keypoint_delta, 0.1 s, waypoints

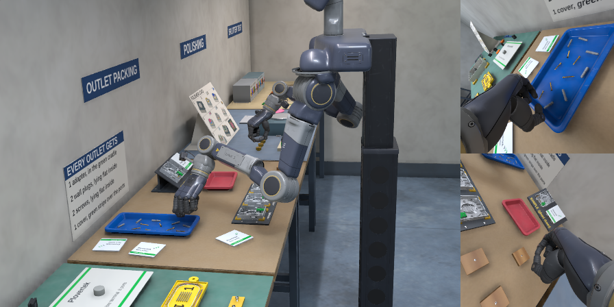R 89 630 2309, 0 100 0, -95 0 -31, 0, tips 17 39 106, 19 51 107, 6 43 69, -10 41 61, -21 40 55. L -173 713 1740, 0 100 0, 64 0 76, 6, tips 18 -32 106, 18 -62 108, 6 -43 75, -10 -41 66, -21 -39 59. Base. Camera 756, -1 28 96, 100 4 0

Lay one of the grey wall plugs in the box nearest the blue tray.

R500500501506500501497500498t501501499i500498499m500500500r500500500l500500500 L500511503499500505500500493t500502500i500498500m500500500r500500500l500500500 B499500500
